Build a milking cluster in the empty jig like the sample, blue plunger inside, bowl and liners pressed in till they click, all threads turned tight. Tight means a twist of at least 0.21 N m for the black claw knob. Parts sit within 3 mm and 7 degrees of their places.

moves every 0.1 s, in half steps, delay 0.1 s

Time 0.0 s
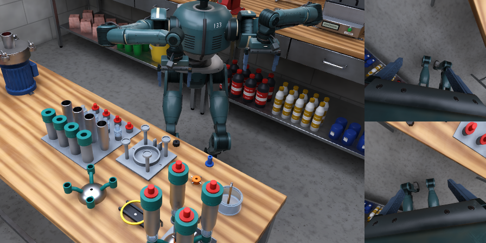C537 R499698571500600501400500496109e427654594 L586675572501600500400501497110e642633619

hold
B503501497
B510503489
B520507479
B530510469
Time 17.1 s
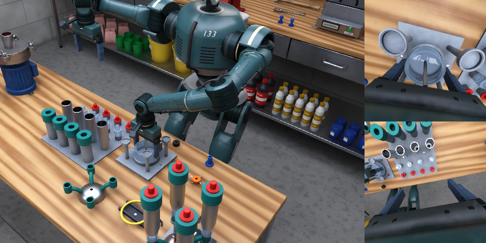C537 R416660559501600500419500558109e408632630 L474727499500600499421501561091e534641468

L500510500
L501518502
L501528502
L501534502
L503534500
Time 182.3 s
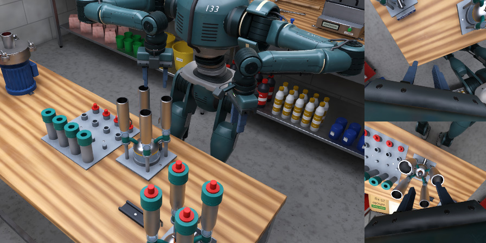C537 R481657505500600500600500499051e423610550 L547663460500600500472500596038e621610475

R401500520502496499503
R401510520
R399514522501498502503
R399516522500496503500
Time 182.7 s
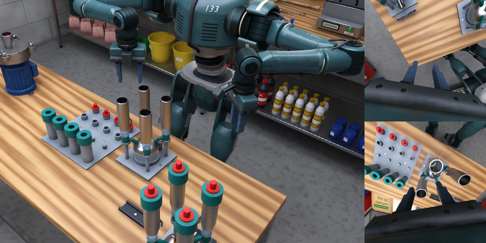C537 R456658510501600500600499502057e410613570 L547663460500600500472500596038e621610475

R402520522500496500503
R404524521500498500500
R404526521500496500503
R404528521
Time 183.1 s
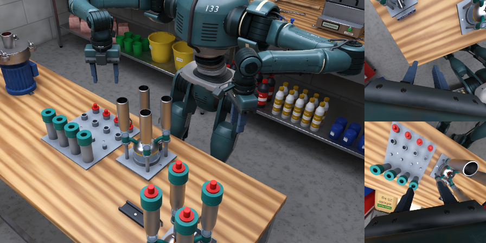C537 R435663515501600500600499505063e405616584 L547663460500600500472501596038e621610475

R405532519501496502503
R405534519
R408536520498498501500
R408538520498496501500
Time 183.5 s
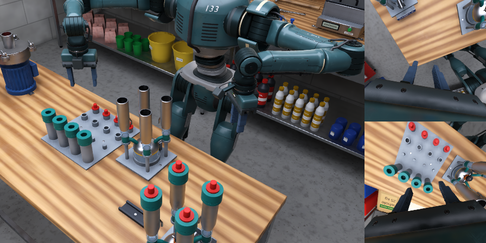C537 R416669518501600500600499507066e403618592 L547663459500600500472501596038e621610475

R408542520
R410544519500496500500
R414550518500496500500
R418554517
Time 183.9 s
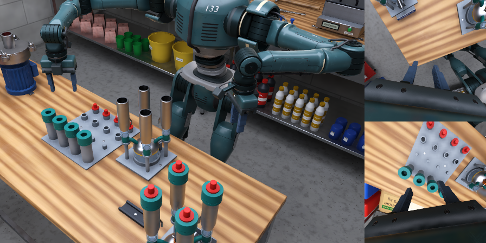C537 R394680523501600500599499510066e403622598 L547663460500600500472501596038e621610475

R423562516500496503500
R432572514
R449572510500496500500
R468566505e504518486
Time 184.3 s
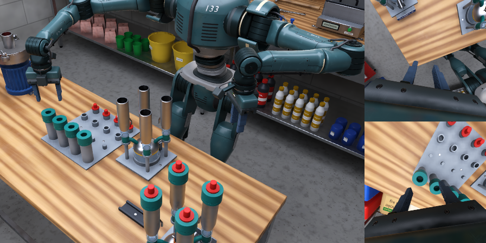C537 R379695526501600500599499513066e404628597 L547663460500600500472501596038e621610475

R486546501
R497520500
R500504500
hold
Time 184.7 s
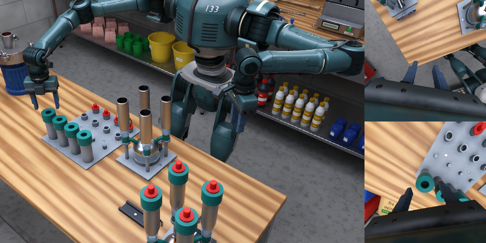C537 R378701526501600500599499513066e404629595 L547663460500600500472501596038e621610475

hold
R500514500
R499530498
R499536498
R500534500
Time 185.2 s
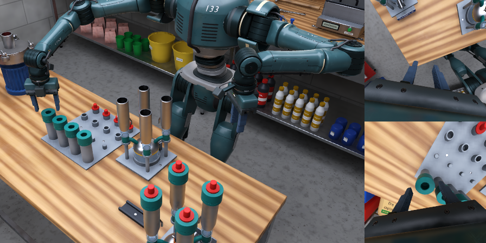C537 R377704526501600500599499513066e404631594 L547663460500600500472501596038e621610475

R501520502
R500506500
hold
R500500500500498500460
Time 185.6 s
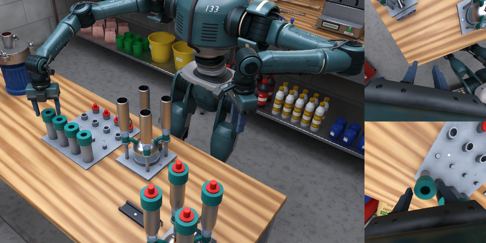C537 R377709526501600500599499513066e405633593 L547663460500600500472501596038e621610475

R500500500500498500460
R500500500500500500460
R500500500500500500460
R500500500500500500490
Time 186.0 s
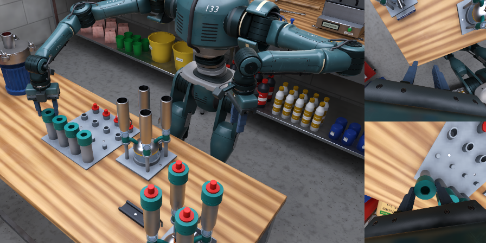C537 R377709526501600500599499514046e405633593 L547663460500600500472501596038e621610475

R500500500500500500490
R500500500500500500490
R500500500500500500490
hold
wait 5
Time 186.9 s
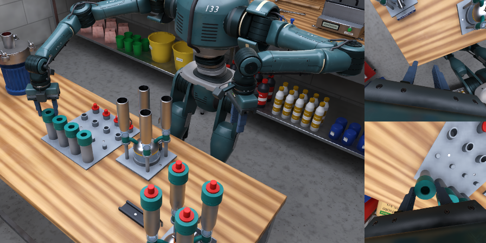C537 R377709526501600500599499514049e405633593 L547663460500600500472501596038e621610475

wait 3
R500502500
hold
hold
R502472499
R502440499
R500412500
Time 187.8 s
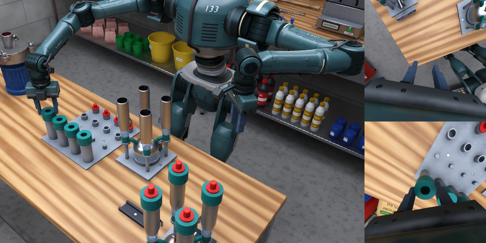C537 R378705526501600500599499514050e405632594 L547663459500600500472501596038e621610475

R500398500
R503394497
R513398494
R533404487
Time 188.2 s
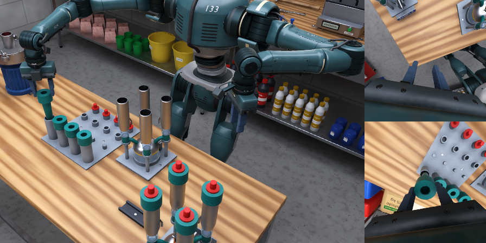C537 R378683526501600500599499514050e403624597 L547663460500600500472501596038e621610475

R552412476
R566422470
R571430466
R576436464e504470473
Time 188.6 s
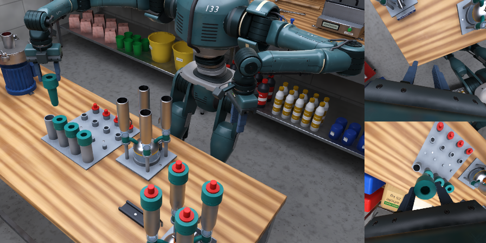C537 R392663520500600500599500514050e403616594 L547663460500600500472501596038e621610474

R581440463500500500500
R582444462
R584446461
R584452461
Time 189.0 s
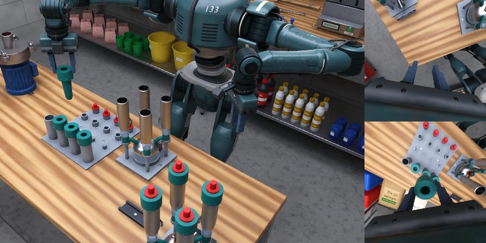C537 R408651513500600500599500514050e404611588 L547663460500600500472501596038e621610475

R586454460
R590458459e521462447
R591462460e526454449
R590464459
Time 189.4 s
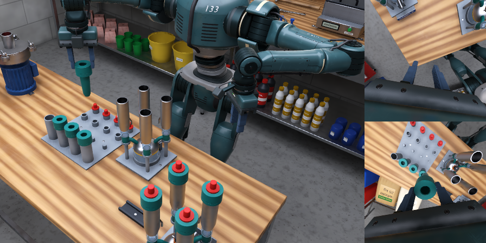C537 R427642504500600500599500514050e408605577 L547663459500600499472501596038e621610474

R591468457
R593472456
R594476458e546460442
R594480458e551458446
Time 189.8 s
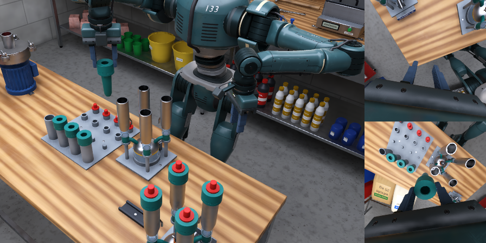C537 R450635494500600501599500514050e418596560 L547663459500600500472501596038e621610474

R596486456e556472442
R595498455499500498500
R591506457
R572520468
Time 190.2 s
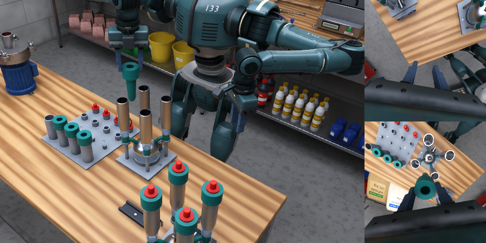C537 R471634484501600500599499514050e431592547 L547663459500600499472501596038e621610474

R547530478
R521522488
hold
hold
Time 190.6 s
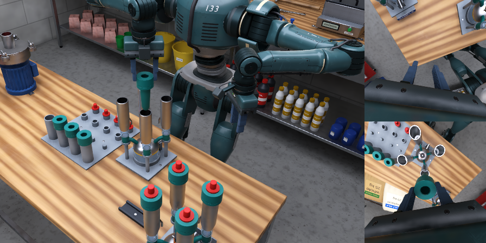C537 R478638481501600500599499514050e435594543 L547663459500600500472501596038e621610474

hold
hold
R498508501
R498516501
R498518501
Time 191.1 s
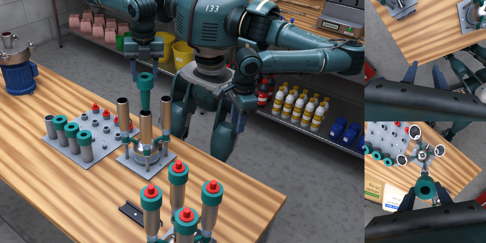C537 R477639481501600500599499514050e435595544 L547663460500600500472501596038e621610475

R498518501
R500524500
R500534500
R500554500
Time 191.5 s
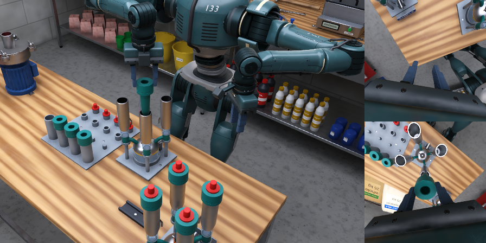C537 R477644481501600500599499514050e434596544 L547663460500600500472501596038e621610475

R500570500
R500572500
R499566498
R500552500
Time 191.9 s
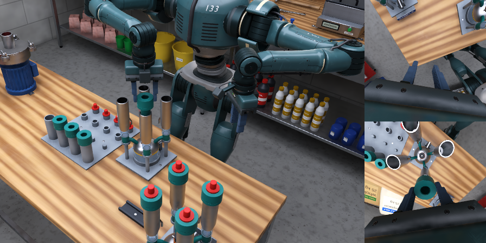C537 R477658481501600500599499514050e432603543 L547663459500600500472501596038e621610475

R498538501
R500526500
R500520500
R500530500
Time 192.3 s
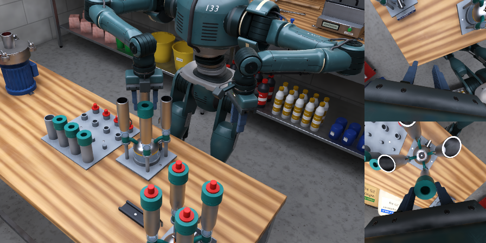C537 R477665481501600500599499514050e432607543 L547663460500600499472501596038e621610475

R498536501
R498536501
R498534501
R498524501
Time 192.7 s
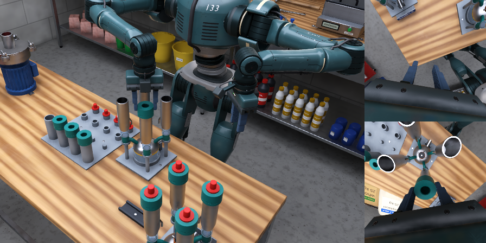C537 R477665482501600499599500514050e432608543 L548663460500600499472501596038e621610475

R498514501
R500506500
R500502500
R500500500
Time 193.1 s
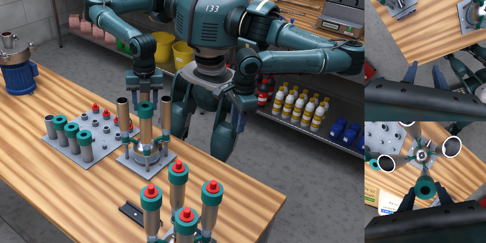C537 R477665481501600500599499514050e432608543 L547663460500600500472501596038e621610475

hold
hold
R500500500500500500513
hold
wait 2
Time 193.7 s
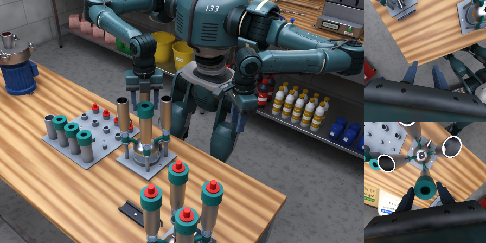C537 R477665481501600500599499514063e432608543 L547663460500600500472501596038e621610475

R498488501
R498464501
R483452508
R457458519
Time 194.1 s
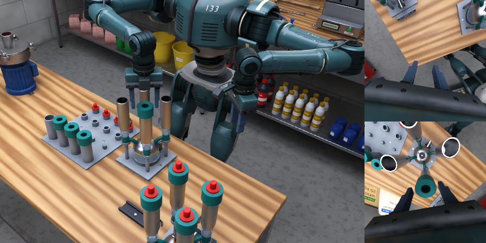C537 R477660482501600500599499514063e431604544 L547663459500600500472501596038e621610475

R429476529
R412494534
R405508538
R404520541
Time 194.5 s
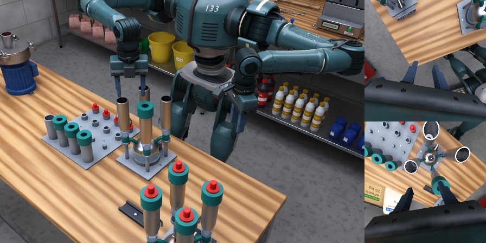C537 R463656487501600499599499514063e423603552 L547663460500600500472501596038e621610475

R406528539
R406532537
R409536537501500502503
R411542536
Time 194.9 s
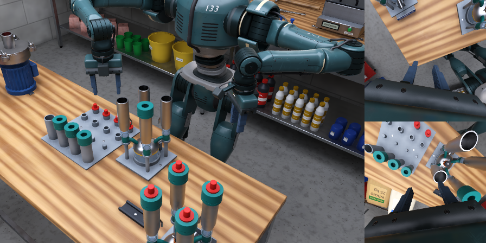C537 R442661495501600499599499514063e413607566 L547663460500600500472501596038e621610475

R414544536e476518553
R414548536e481516546
R415552535
R418556532
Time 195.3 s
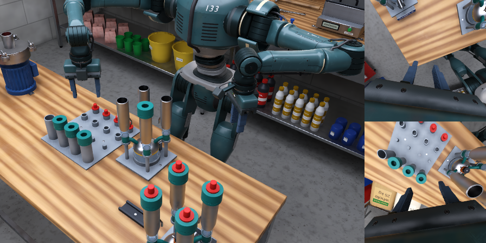C537 R420672504501600500599499514066e406613580 L547663460500600500472500596038e621610475

R420558531
R421562533
R425568532
R430574528
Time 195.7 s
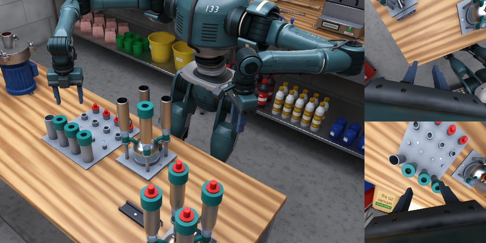C537 R405684510501600500599499514066e405617585 L547663460500600500472501596038e621610475

R443570522
R461562516
R479544509
R493520503
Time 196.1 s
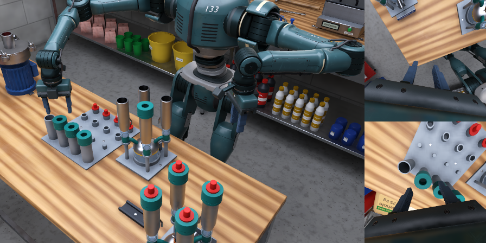C537 R392700516501600500599499514066e405625587 L547663460500600500472501596038e621610475

hold
hold
R502514499
R500528497502500499500
